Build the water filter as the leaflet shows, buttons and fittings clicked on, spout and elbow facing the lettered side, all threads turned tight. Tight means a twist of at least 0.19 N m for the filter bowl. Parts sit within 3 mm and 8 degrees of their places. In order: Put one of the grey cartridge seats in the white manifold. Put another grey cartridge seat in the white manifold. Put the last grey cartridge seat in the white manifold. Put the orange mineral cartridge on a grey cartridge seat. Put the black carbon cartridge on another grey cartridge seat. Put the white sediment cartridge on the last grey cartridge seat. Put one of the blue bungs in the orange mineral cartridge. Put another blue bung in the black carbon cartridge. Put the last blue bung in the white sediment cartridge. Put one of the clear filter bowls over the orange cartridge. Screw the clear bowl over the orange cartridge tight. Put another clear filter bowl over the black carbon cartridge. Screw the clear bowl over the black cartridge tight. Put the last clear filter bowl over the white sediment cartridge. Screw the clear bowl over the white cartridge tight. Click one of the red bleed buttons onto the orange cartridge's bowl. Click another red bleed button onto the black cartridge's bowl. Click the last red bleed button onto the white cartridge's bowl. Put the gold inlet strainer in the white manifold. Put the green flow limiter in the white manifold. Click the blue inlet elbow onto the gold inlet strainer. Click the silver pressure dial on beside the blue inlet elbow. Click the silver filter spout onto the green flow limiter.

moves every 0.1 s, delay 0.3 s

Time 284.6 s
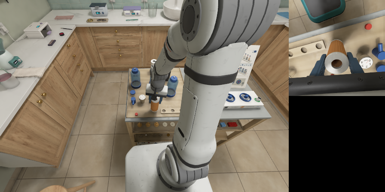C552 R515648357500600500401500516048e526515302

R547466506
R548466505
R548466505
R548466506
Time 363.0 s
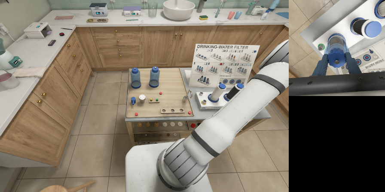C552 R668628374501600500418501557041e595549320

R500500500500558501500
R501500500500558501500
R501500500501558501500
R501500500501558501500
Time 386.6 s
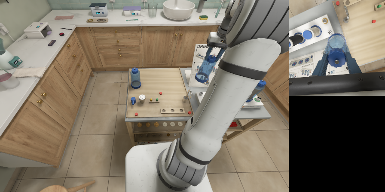C552 R591598390500600500403500523042e550519309

R551494484500483499500
R553497483500482499500
R551499484500482499500
R549500484500482500500
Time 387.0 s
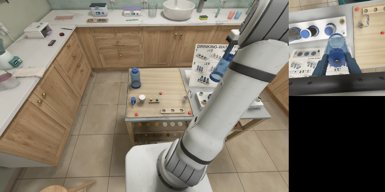C552 R607593385499600500400499501042e557521308

R547500485500483500500
R536501488500487500500
R523503492500492499500
R509502497
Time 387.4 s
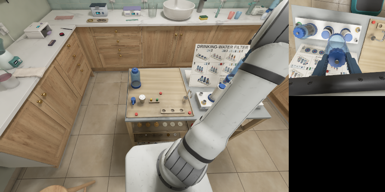C552 R630592377499600500404499473042e567525310

hold
hold
hold
R500499500
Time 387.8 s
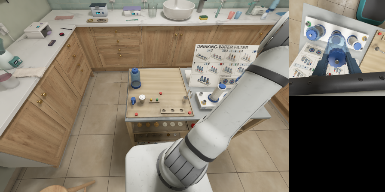C552 R641593374500600500408500461042e573528311

hold
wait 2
R500508499
R500517499
R500528499
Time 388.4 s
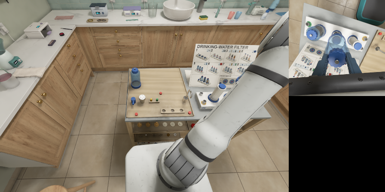C552 R641593374500600500408500461042e573528311

R500534500
R500539500
R501540500
R500540500
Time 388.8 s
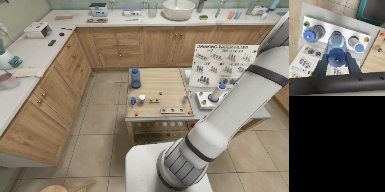C552 R641601373500600500408500461042e573528311

R500536500
R500527500
R500519500
R500512500
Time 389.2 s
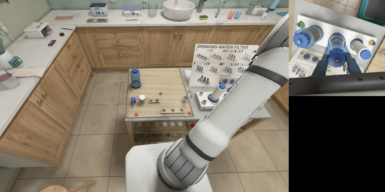C552 R641617373500600500408500461042e575530313

R499509499
R500507500
R500507500
hold
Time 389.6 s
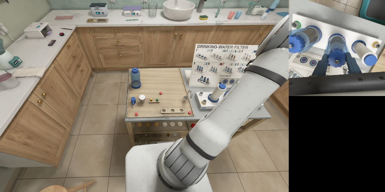C552 R641625373500600500408500461042e577532315

hold
R501502499500516500500
R501502499500534500500
R501502499500548500500
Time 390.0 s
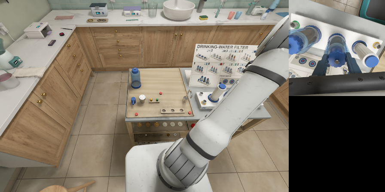C552 R641627374500600500408500461042e578533315

R501502499500553500500
R501502499500556500500
R501502499500557500500
R501502499500558500500
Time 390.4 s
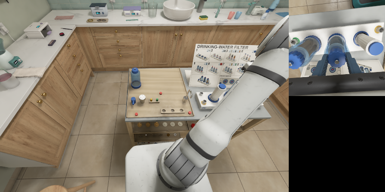C552 R641627374500600500400500508042e578533315

R501502499500558500500
R501502499500557500500
R501502500500557500500
R501502500500557501500
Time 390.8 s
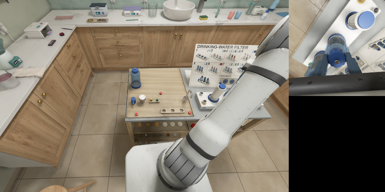C552 R641627374500600500435500576042e578532315

R501502499500557501500
R501502499500557501500
R501502500500558501500
R501502500500558501500
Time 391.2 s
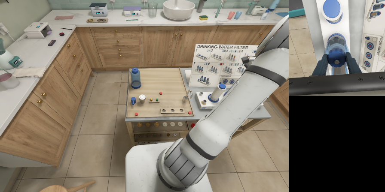C552 R641627374500600500509500600042e578532315

R501502500500557501500
R501502500500557501500
R501501500500557501500
R501501500500557501500
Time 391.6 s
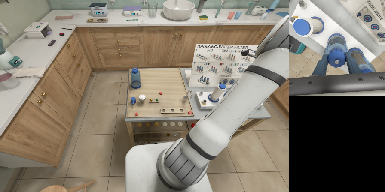C552 R641627374501600500577499564042e578532315

R501501500500556501500
R501501500500552501500
R501501500500544501500
R501500500500528501500
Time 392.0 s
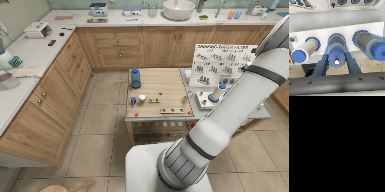C552 R641627374501600500600499491042e578532315

hold
hold
hold
hold
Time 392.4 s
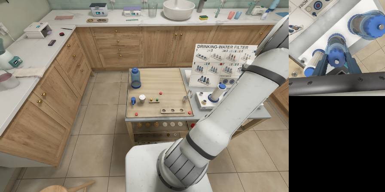C552 R641627374501600500582499443042e578533315

R500500500500501501511
hold
hold
hold
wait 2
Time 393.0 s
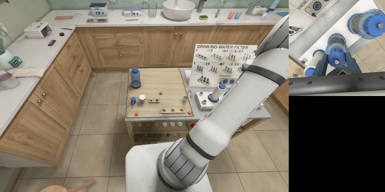C552 R641627374501600500582499442042e577533315

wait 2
R500500500500483500500
R500500500500465500500
R500500500501451500500
R500499500501446500500
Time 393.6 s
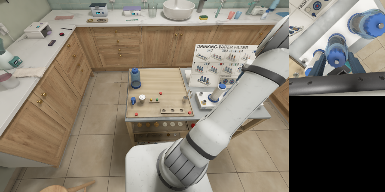C552 R641627374500600500582500442053e578533315

R500499500500443500500
R500500500500442500500
R500500500500442500500
R500500500501442500500
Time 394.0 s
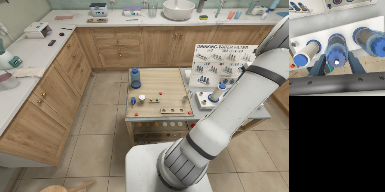C552 R641627374500600500600500498053e578533315

R500499500500442500500
R500500500500442500500
R500500500500443500500
R500500500501443500500
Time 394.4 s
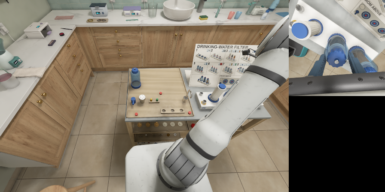C552 R641627374500600500577500564053e577533315

R500500500500442500500
R500500500500442500500
R500500500500442500500
R500500500500442500500
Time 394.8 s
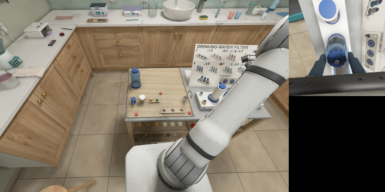C552 R641627374500600500507500600053e578533315

R500500499500442500500
R500500500500442500500
R500499500501443500500
R500499500501443500500
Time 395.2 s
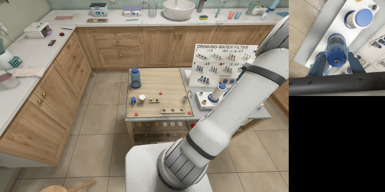C552 R641627374500600500425500567053e578533315

R500500500500442500500
R500500500500442499500
R500500500500442500500
R500499499500442500500
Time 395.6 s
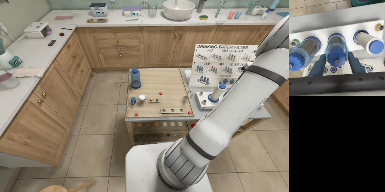C552 R641627374500600500400500493053e578533315

R500500500500442500500
R500500500501442500500
R500500500501442500500
R500500499500443500500
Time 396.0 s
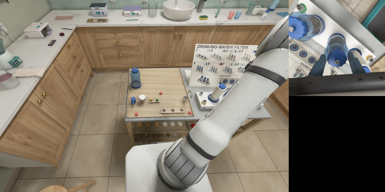C552 R641627374500600500429500429053e578533316

R500500500500448500500
R500500500500456500500
R500499500501473500500
hold
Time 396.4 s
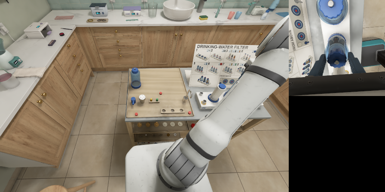C552 R641627374500600500513500401053e578533316

hold
hold
R500501500500500500481
hold
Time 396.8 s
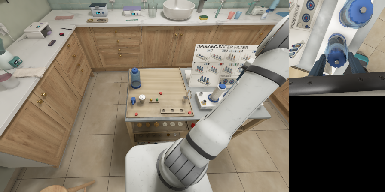C552 R641627374500600500552500415053e578533315

R500500500
hold
hold
hold
R500499500500503500492
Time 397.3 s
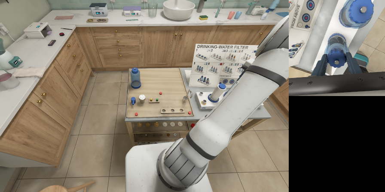C552 R641627374500600500552500414044e578533315

R500499500500517500500
R500499500500533500500
R500500500499547500500
R500500500499554500500
R500500500499557500500
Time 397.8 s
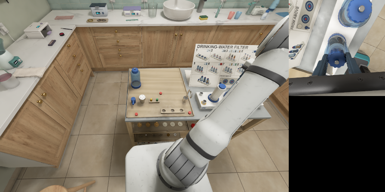C552 R641627374500600500544500410041e578533315

R500500500499558500500
R500500500499558501500
R500500500499558501500
R500500500499558501500
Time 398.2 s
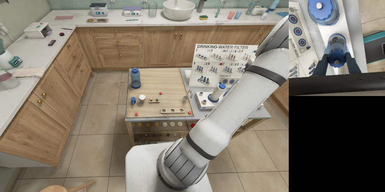C552 R641627374500600500485500401041e578533315

R500500500499558501500
R500500500500558501500
R500500500500558501500
R500500501500558501500
